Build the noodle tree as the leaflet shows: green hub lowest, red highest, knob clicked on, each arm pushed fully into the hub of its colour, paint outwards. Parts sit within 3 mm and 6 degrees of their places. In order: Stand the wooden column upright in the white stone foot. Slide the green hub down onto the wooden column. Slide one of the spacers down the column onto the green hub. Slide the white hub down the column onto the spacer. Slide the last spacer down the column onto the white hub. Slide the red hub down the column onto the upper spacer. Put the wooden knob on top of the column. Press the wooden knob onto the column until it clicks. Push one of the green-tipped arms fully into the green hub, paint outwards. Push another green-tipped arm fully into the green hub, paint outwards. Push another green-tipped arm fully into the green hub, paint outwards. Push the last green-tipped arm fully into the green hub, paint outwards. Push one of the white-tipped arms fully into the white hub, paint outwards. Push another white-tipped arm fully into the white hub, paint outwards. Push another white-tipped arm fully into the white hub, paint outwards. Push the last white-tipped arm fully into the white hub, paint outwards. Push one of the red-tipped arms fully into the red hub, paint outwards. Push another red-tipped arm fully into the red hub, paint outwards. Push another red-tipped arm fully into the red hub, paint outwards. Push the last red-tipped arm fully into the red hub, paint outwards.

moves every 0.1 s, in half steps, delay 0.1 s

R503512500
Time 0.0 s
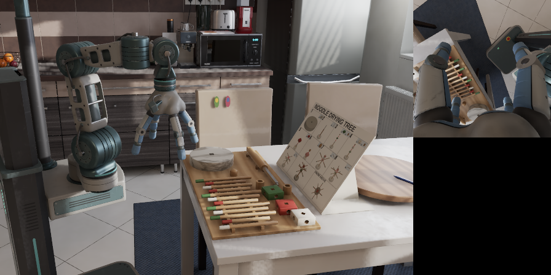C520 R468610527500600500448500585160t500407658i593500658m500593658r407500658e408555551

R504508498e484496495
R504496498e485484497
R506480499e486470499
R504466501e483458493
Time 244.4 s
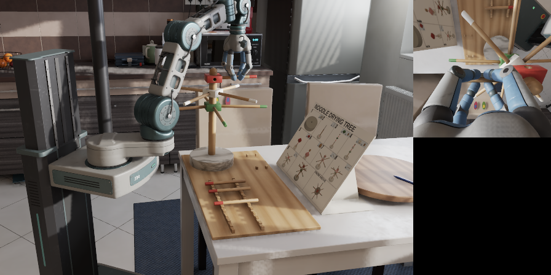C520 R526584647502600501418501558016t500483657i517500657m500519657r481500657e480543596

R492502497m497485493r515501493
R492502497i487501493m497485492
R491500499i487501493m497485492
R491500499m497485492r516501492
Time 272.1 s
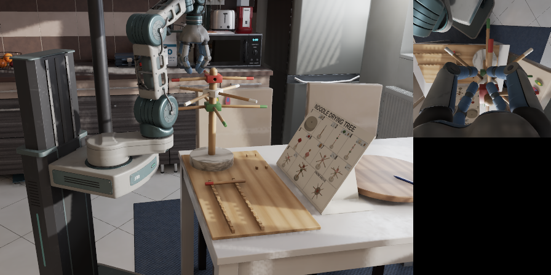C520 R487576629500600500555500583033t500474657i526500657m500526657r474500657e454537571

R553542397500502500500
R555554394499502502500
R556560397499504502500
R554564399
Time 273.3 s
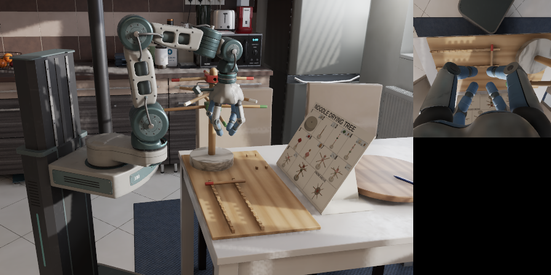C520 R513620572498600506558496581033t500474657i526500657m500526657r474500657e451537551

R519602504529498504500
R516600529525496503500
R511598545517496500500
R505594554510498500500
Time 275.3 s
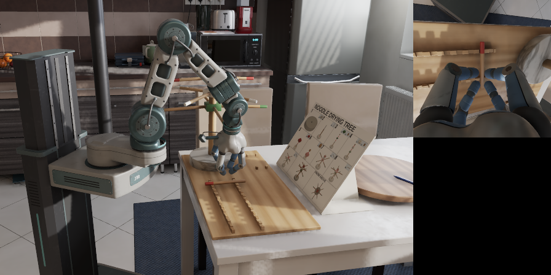C520 R516654584495597525556482581025t500477656i521500656m500521656r481500656e476540555

R502516504t500499501i502500501m500502501r498500501
R501530508t500500501i501500501m500502501r497500501
R501548513
R501556513
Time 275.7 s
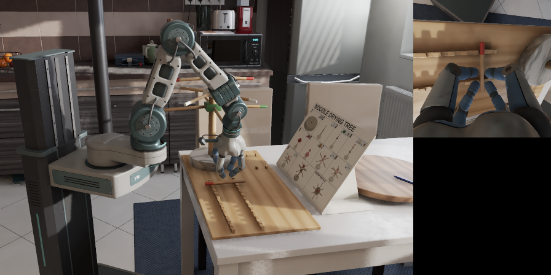C520 R516660586495597525556482581027t500476658i523500657m500522657r478500657e481542556

R502548511
R501534508
R501524506
R502520504
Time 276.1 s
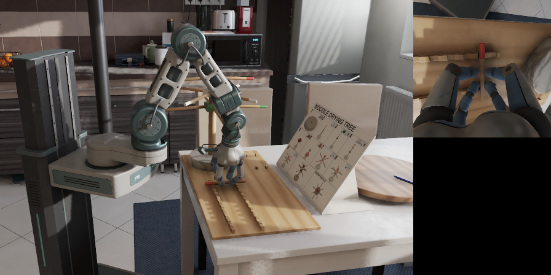C520 R515667588495597525556482581027t500476658i523500657m500523657r477500657e487545559

hold
hold
hold
R503504500
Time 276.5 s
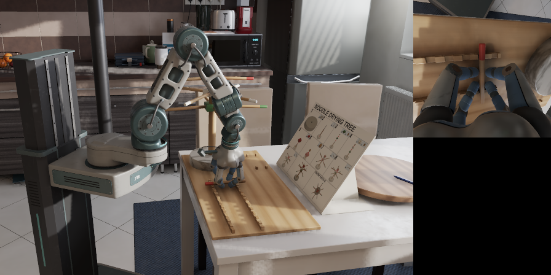C520 R515669588495597525556482581027t500476658i523500657m500523657r477500657e488545559

Rt500506499i496500500m500496500r505500500
hold
Rt500505500i496500500m500495500r505500500
Rt500500499i499500499m500499499r501500499
Rt500504498i493500497m500493497r507500497
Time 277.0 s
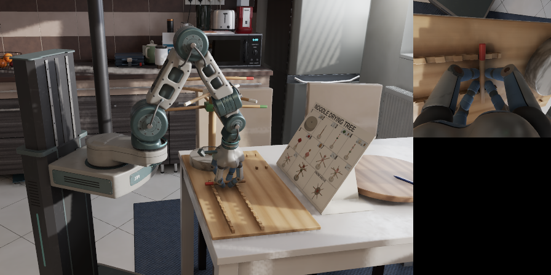C520 R515669588495597525556482581020t500481658i521500658m500520658r480500658e488545559

Rt500508496i487500494m500488494r512500494
Rt500509496i486500493m500486493r514500493
Rt500505498i491500496m500491496r509500496
Rr509500496
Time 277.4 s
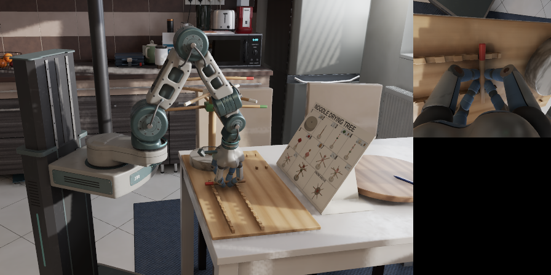C520 R515669588495597525556482581017t500482656i518500657m500518657r482500657e488545559

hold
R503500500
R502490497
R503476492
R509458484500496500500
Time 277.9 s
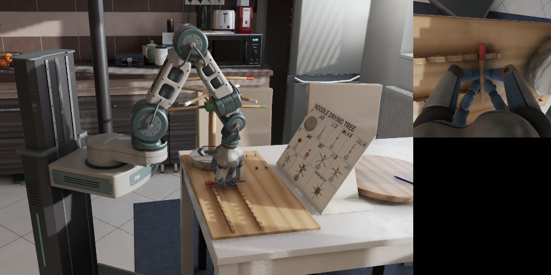C520 R515667588495597525556482581017t500482657i519500657m500519657r482500657e486544558

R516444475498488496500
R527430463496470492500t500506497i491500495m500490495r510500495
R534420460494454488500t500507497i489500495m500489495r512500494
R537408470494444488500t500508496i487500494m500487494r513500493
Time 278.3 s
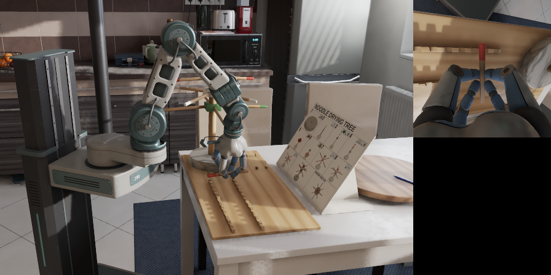C520 R519653582496597523543481588017t500482657i519500657m500519657r482500657e475540553

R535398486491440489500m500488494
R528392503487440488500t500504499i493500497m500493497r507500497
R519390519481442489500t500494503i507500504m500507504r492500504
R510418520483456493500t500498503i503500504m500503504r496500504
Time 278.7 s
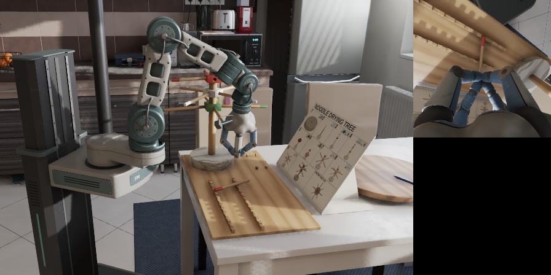C520 R525631579498599514501486599004t500488654i511500654m500511654r490500653e466537554

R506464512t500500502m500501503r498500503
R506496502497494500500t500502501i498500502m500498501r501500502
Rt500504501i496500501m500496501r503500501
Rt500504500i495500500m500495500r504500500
